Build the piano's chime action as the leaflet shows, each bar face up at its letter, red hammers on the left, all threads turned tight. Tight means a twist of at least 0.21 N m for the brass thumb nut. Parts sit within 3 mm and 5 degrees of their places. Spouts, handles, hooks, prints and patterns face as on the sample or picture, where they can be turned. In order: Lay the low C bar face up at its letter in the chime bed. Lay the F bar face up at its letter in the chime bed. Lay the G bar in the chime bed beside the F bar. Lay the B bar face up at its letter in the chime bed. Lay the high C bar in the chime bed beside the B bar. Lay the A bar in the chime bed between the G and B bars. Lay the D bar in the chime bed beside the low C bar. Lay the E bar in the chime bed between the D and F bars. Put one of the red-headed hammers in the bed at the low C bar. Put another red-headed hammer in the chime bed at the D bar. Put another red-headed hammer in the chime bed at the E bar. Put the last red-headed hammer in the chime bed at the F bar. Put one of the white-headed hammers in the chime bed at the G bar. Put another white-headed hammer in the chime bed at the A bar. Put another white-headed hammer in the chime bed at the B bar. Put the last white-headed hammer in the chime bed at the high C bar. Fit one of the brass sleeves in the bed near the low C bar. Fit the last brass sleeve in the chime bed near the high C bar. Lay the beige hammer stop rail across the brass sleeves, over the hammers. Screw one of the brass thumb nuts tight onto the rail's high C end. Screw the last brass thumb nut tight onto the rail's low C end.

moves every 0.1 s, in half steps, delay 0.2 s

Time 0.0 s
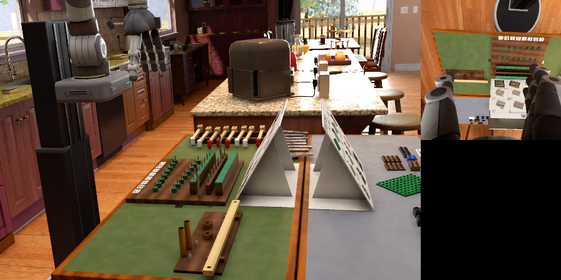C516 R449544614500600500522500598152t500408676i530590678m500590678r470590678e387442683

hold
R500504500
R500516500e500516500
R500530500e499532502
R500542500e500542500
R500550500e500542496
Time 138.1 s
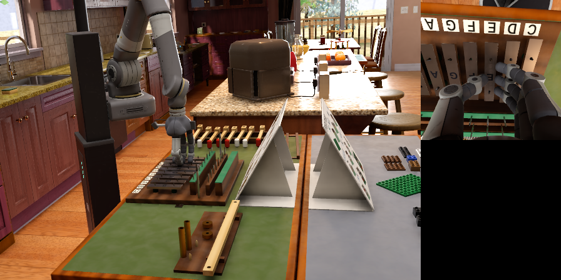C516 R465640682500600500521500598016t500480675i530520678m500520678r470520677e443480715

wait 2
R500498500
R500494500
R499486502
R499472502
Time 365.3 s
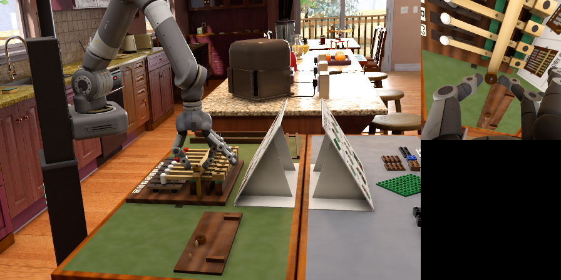C516 R484621613500600500599500513033t500470676i530620661m500527678r470619662e438481665

R499500497500412500500i500501499
R499500497500412500500i500501499
R500500500500416500500
R500502500500438500500
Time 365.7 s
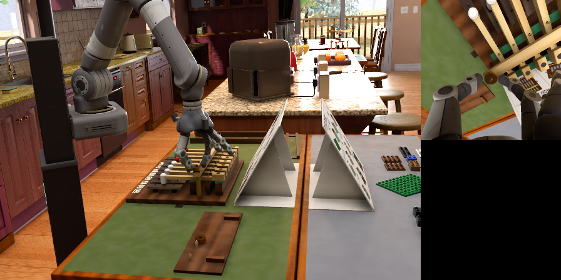C516 R484621613500600500563500578034t500470676i530624657m500527678r470624657e433480659

R500506500500464500500
R500504500500484500500
hold
hold
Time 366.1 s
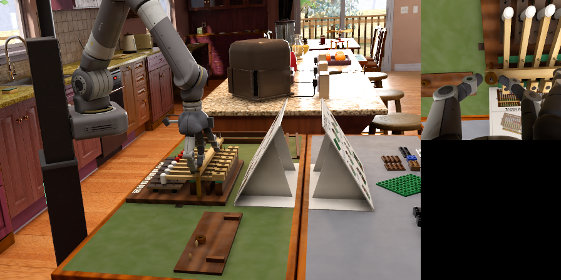C516 R484621613500600500528500596034t500470676i530624657m500527678r470624657e432480657

hold
hold
hold
R500502500
hold
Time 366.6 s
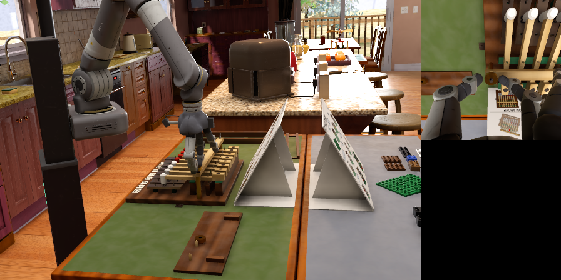C516 R484621613500600500526500597034t500470676i530624657m500527678r470624657e432480656

hold
hold
Rt500505500m500496500
Rt500508500m500492500
Rt500507498i500498502m500489497r500498502
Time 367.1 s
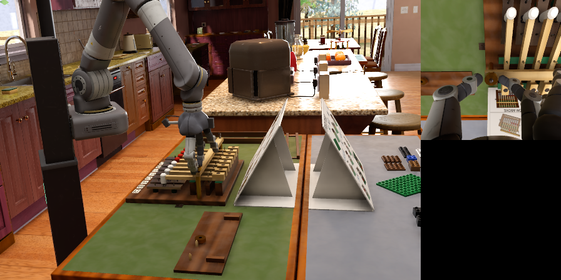C516 R484622613500600500526500597033t500470676i530624657m500527678r470624657e432480656

Rt500515495i500494505m500477491r500493506
Rt500523490i500493506m500465482
Rt500524489i500492506m500463481r500492506
Rt500526489i500492506m500462481r500492506
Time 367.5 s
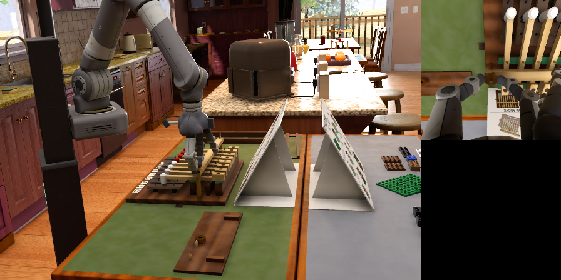C516 R484622613500600500526500597023t500476675i530620661m500522677r470619662e432480656

R500498500t500525489i500492506r500492506
Ri500492505r500492505
Ri500492505r500492505
Ri500492505r500492505
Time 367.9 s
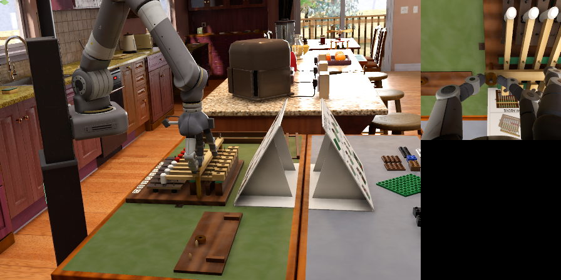C516 R484622613500600500526500597022t500477675i530612667m500522677r470611668e432480656

R500498500500504500500i500492505r500492504
R500498500500510500500i500492504
R500498500500522500500
R500498500500536500500i500495502r500495502
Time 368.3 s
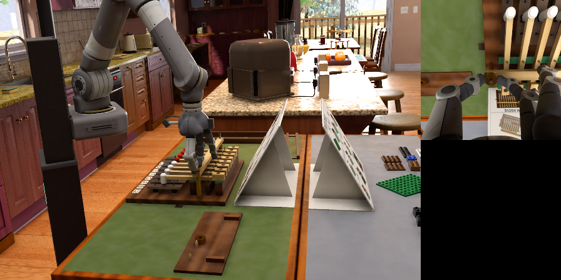C516 R484622613500600500528500596022t500477675i530602673m500522677r470600674e432480656

R500498500500554500500
R500498500500570500500e518500524
R500498500500578500500
R500498500499580502500
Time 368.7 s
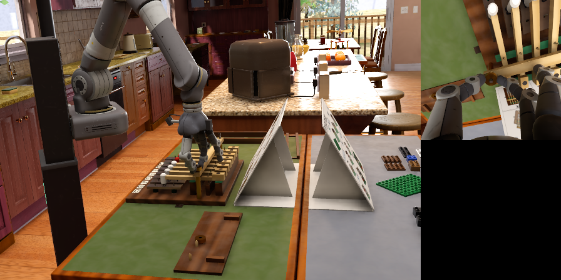C516 R484622613500600501564499577022t500477675i530596676m500522677r470595676e435481659

R500498500499580502500
R500498500500580500500
R500498500500578500500
R500498500500576500500
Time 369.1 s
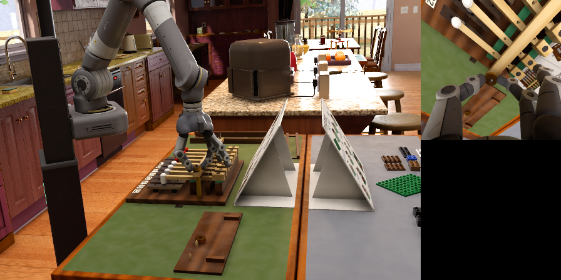C516 R484622613500600500594500533022t500477675i530596676m500522677r470595676e438481663

R500498500500568500500
R500498500499556502500
R500498500499542502500
R500498500500530500500
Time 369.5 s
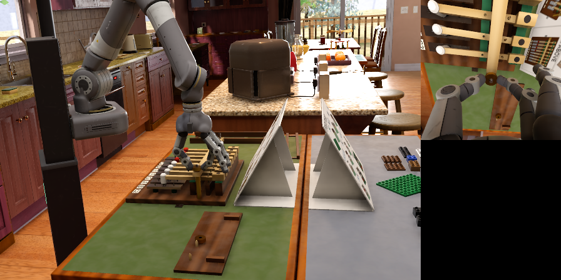C516 R484622613500600501598500480022t500477675i530596676m500522677r470595676e441482667

R500498500500516500500
hold
hold
R500498500500516500500
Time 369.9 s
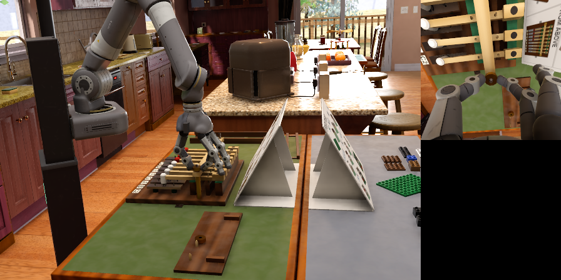C516 R484622613500600500593500463022t500476675i530596676m500522677r470595676e442482669

R500498500500530500500
R500498500500532500500
R500498500500526500500
hold
